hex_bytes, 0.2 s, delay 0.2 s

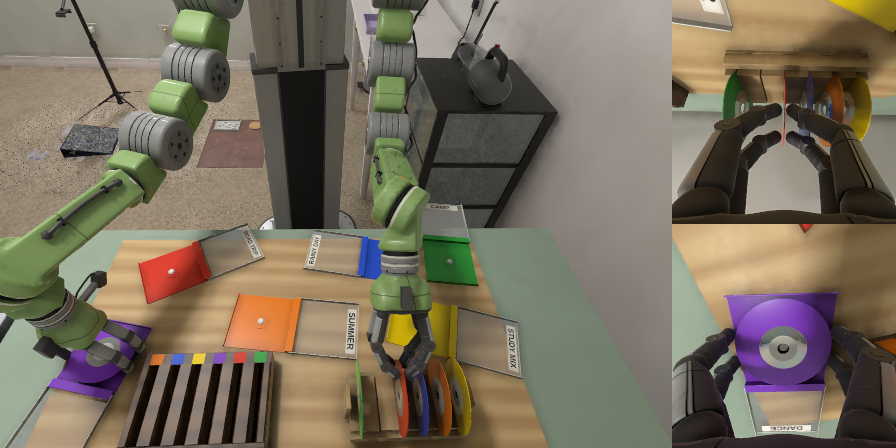R -402 642 249, 0 100 0, 98 0 -18, 106, tips 19 -62 147, 18 60 147, -18 60 147, -18 -62 147. L 121 558 201, 3 71 -71, 100 0 4, 4, tips 18 10 146, 18 -10 146, -18 -10 146, -18 10 146. Base. Camera 662, 3 75 67, 100 -4 0

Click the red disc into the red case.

8008008008008008001E7800800800800800800800800800800800800800800800800800800FFF8007DF7EE8008317E78008347DC8007D17E8800800800
